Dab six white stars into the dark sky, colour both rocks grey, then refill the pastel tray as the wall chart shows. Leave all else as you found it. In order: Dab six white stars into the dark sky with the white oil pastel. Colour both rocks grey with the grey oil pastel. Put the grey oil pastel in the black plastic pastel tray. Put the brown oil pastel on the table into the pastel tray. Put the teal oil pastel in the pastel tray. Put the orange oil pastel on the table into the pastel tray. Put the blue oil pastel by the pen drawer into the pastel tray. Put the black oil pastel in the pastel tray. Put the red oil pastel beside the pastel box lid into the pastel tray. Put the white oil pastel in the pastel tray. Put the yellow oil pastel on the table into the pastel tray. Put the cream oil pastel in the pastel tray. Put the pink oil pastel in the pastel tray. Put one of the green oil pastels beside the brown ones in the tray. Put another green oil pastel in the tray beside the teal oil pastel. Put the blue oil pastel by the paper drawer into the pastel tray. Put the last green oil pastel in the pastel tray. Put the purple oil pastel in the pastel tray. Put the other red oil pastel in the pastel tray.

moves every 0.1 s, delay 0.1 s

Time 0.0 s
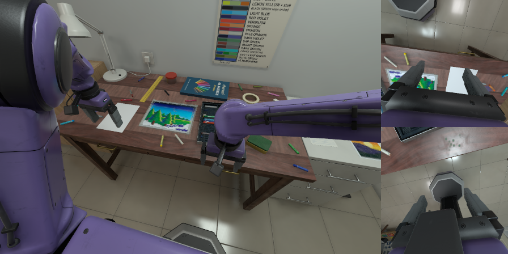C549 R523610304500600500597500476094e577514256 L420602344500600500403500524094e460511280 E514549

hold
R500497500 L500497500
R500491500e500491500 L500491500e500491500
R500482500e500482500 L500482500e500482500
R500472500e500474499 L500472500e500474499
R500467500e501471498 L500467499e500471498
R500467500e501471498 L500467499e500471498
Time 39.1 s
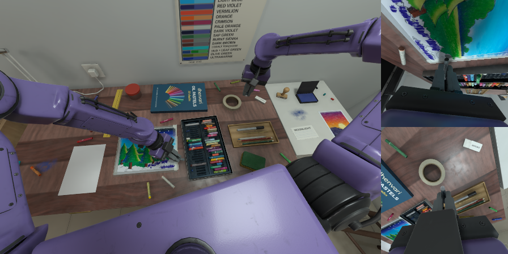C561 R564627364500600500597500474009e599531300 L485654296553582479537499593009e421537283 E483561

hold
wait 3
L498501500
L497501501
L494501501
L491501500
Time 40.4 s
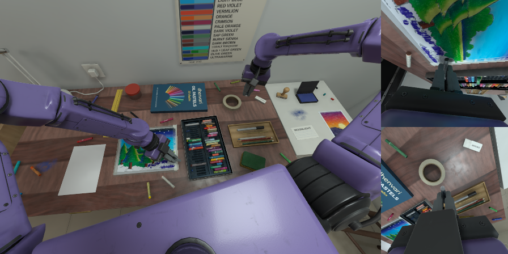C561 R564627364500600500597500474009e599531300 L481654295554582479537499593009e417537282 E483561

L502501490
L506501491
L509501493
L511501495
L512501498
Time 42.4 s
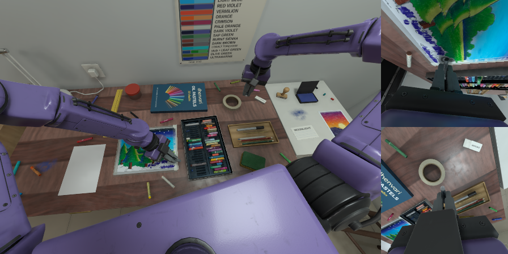C561 R564627364500600500597500474009e599531300 L482654295554582479537499593009e417537282 E483561

L504501491
L508501493
L511501496
L511501499
L510501501
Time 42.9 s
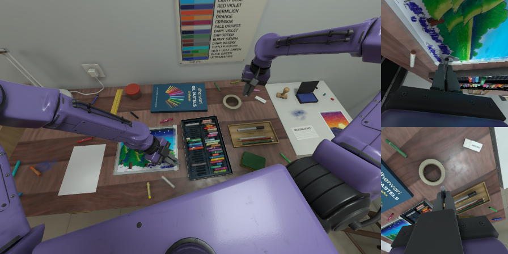C561 R564627364500600500597500474009e599531300 L483654292553582479537500593009e418536282 E483561

L507501505
L504501507
L501500509
L499501509
L496501507
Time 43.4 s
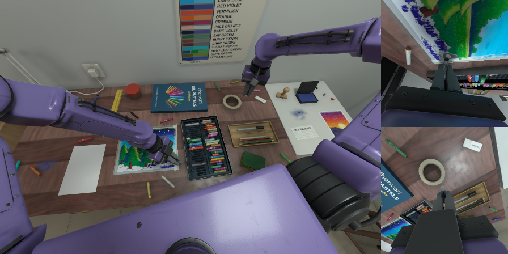C561 R564627364500600500597500474009e599531300 L485654293553582479537500593009e419537283 E483561

L493501503
L491501500
L490501497
L493501495
L496501493
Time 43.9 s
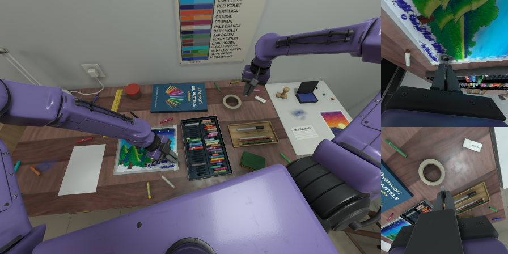C561 R564627364500600500597500474009e598531300 L483654295553582479537500593009e417537282 E483561

L502501493
L506501494
L508501496
L509501499
L506501502
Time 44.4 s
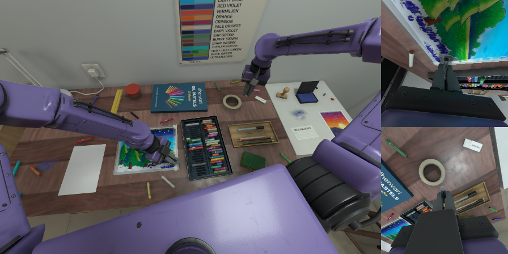C561 R564627364500600500597500474009e599531300 L483654293553582479537500593009e418537282 E483561

L503501505
L500501506
L498501505
L496501502
L494501500
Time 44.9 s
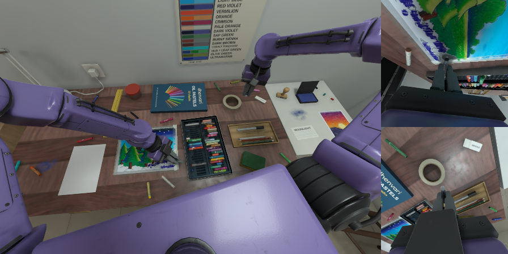C561 R564627364500600500597500474009e599531300 L484654294553582479537500593009e418537282 E483561

L495501498
L497501497
L501501497
L503501498
L504501499
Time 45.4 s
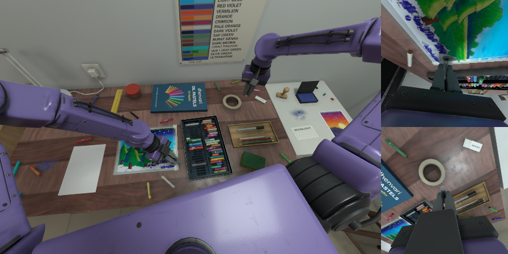C561 R564627364500600500597500474009e599531300 L483654293553582479537499593009e417537282 E483561

L503501501
hold
hold
hold
L500500500500500500500
Le492504499
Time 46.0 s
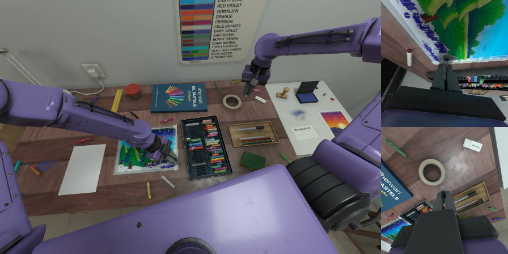C561 R564627364500600500597500474009e599531300 L484654293553582479537500593009e418537282 E483561

Le484509499
Le478513498
Le476515498
Le476516497
L500499501e478515497
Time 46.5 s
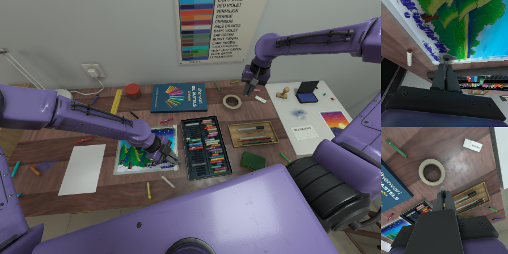C561 R564626364500600500597500474009e599531300 L484654293553582479537500593009e413540282 E483561

L499490502502500504500e491497494
L498478504504500510500e512471490
L496470509508500520500
L494467515511500529500
L493473517512500530500
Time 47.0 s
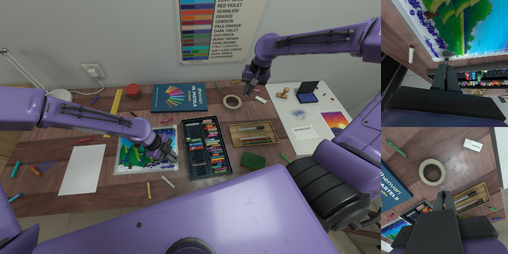C561 R564626364500600500597500474009e599530300 L483649294546587482537500593009e412536279 E483561

L494481514510500525500
L495490509506500516500
hold
hold
hold
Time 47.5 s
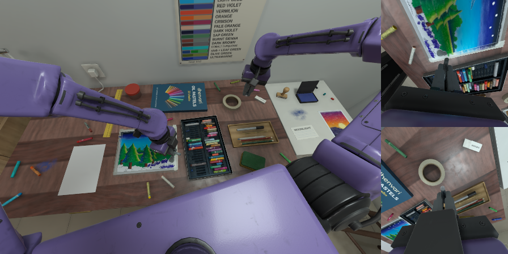C561 R564626364500600500597500474009e598530300 L481642299517598493537500593009e436518271 E483561

hold
hold
hold
hold
Le495501502
Le485505505
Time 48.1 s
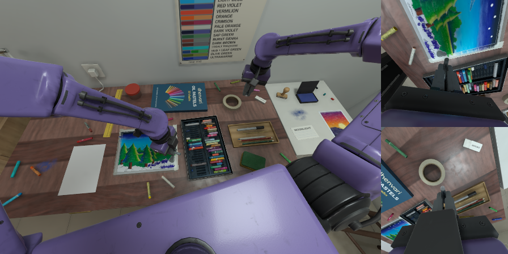C561 R564626364500600500597500474009e599530300 L481642300517598493537500593009e437518271 E483561

Le474510508
Le466515510
Le461520511
Le458524511
Le456529511
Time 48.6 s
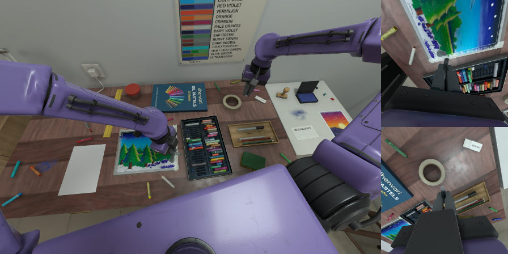C561 R564627364500600500597500474009e599531300 L481642299517598493537500593009e428522274 E483561

Le455534511
Le455540510
Le456545508
Le458550506
Le460555504
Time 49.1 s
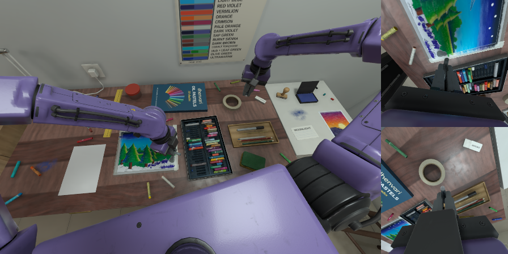C561 R564627364500600500597500474009e599531300 L481642299517598493537500593009e410536278 E483561

L500500501501499500500e465556502
L504500509501496501500e483542505
L510500520501492503500e503523510
L520500538502485505500e530505519
L529500553502479507500e549497525
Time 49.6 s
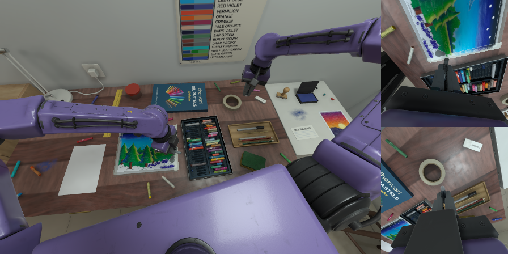C561 R564626364500600500597500474009e599531300 L482642302516598494534500594009e400554280 E483561

L536500564502474509500e562496527
L539500569502471510500e570500525
L537503565502472509500
L533507557502476508500e563515516
L524512541501482505500e547519511
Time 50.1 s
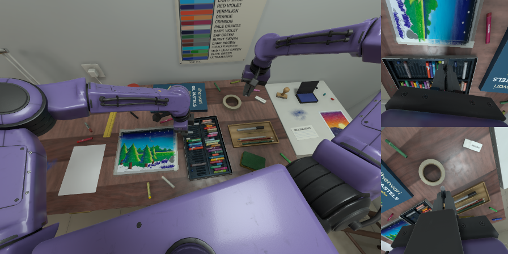C561 R564627364500600500597500474009e599530300 L494642325505600499502501600009e423554290 E483561

L514515525501489503500e529520507
L506512512
hold
hold
L500501500
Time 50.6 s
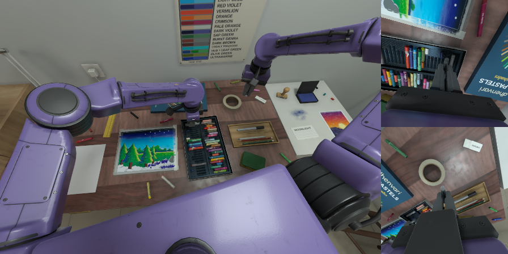C561 R564627364500600500597500474009e599530300 L500646335500600500486500599009e435561293 E483561

hold
hold
L500500500
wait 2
L499506504
L498512508
L498516508500499500500
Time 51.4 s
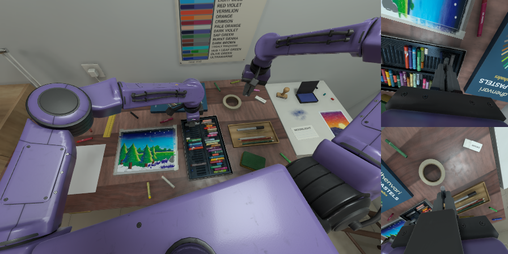C561 R564626364500600500597500474009e599530300 L500647336500600500486500599009e435561293 E483561

L499517506
L499516503
L499515501
hold
L500506500
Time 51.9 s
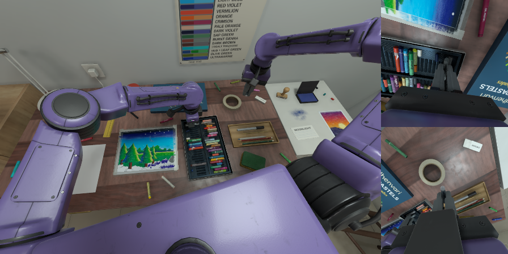C561 R564626364500600500597500474009e599530300 L500653338500600500485500599009e437565294 E483561

hold
hold
hold
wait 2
L500499500500500500510
L500499500500500500505
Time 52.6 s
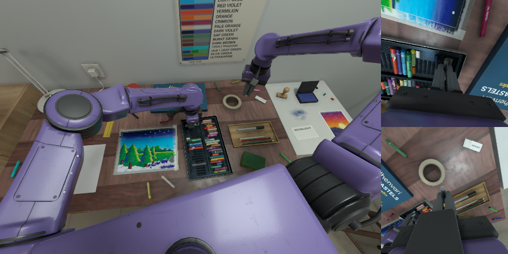C561 R564626364500600500597500474009e599530300 L500655338500600500485500599009e437566294 E483561

hold
hold
hold
hold
L500489499
L497478499500501500500
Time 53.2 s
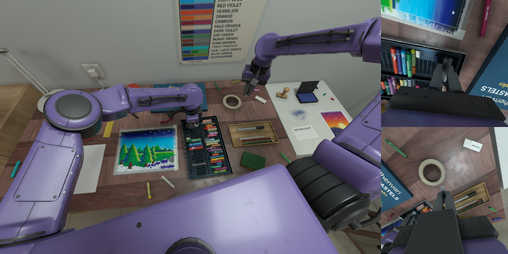C561 R564626364500600500597500474009e599530300 L500655338500600500485500599014e437566294 E483561

L482465500500504500500e477479496
L463461500500508501540e462476493
L441469501500512501540e445481489
L426481501500516500540e437488485
L417492501499518500500e433496480
